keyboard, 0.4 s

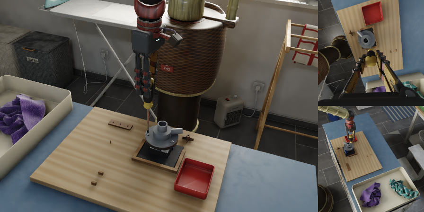R -12 472 745, 0 100 0, -52 0 -85, 31. Camera 759, 2 59 81, 100 -4 0

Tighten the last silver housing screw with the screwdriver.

> s3 q51 x31
